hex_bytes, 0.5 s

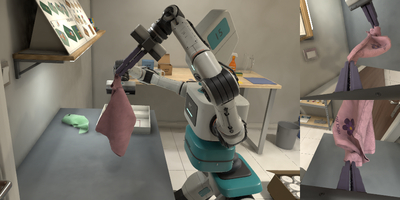R -108 435 1006, 3 71 -71, -100 0 -5, 4. L -94 208 881, -67 74 -3, 74 67 4, 3. Base. Camera 632, 2 33 94, 100 -5 0

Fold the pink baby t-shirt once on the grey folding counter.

7277FE7C58057FC80B589800800800800800800F8E800800800
